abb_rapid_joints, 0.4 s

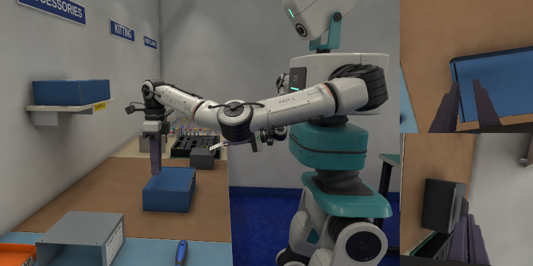R joints 46 91 -122 134 -73 -70 43, 361 -353 117, 98 3 -21, 21 1 98, 0. L joints 72 5 -53 53 53 -105 36, 593 89 136, 0 0 -100, -1 -100 0, 24. Torso joints 390. Base. Camera 386 946 449, 7 -97 -21, -100 -8 1
T_ROB_R: MoveAbsJ [46.1,90.8,-122.1,134.0,-72.7,-69.8,43.3], vmax, fine, tool0;
T_ROB_R: g_MoveTo 0.3;
T_ROB_L: MoveAbsJ [72.1,4.8,-52.9,52.6,53.1,-104.7,36.3], vmax, fine, tool0;
T_ROB_L: g_MoveTo 24.0;
Set_torso [389.6];
Set_base [0.0,0.0,0.0];

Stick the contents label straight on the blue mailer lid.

T_ROB_R: MoveAbsJ [45.3,93.7,-122.5,134.0,-78.2,-68.0,46.5], vmax, fine, tool0;
T_ROB_R: g_MoveTo 0.0;
T_ROB_L: MoveAbsJ [72.1,4.9,-52.9,52.7,53.1,-104.8,36.4], vmax, fine, tool0;
Set_base [0.2,0.0,0.0];
